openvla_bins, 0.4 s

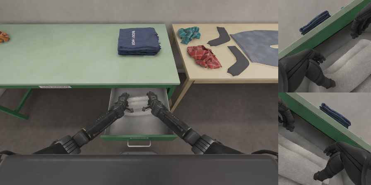R 68 53 831, -17 26 95, 0 -96 27, 64, tips 13 1 105, 18 77 105, 3 77 106, -11 78 103, -23 76 91. L -84 61 825, 18 27 95, 1 96 -27, 64, tips 12 -1 105, 18 -77 105, 3 -77 105, -10 -78 102, -23 -76 91. Base. Head 0 57. Camera 1411, 0 -54 -84

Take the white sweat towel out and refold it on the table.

128 130 134 103 131 126 202 128 128 128 128 128 128 128 128 128 128 128 128 128 128 128 128 130 134 103 126 129 201 128 128 128 128 128 128 128 128 128 128 128 128 128 128 128 128 128 128 128 128
